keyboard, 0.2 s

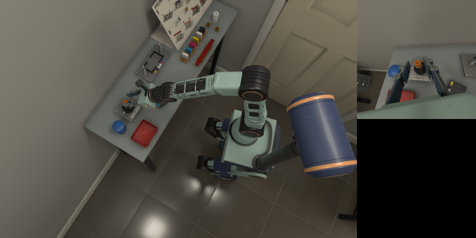R -233 1108 455, -72 67 17, 24 1 97, 44. Base. Camera 1252, 0 95 31, 100 0 0

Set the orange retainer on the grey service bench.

-
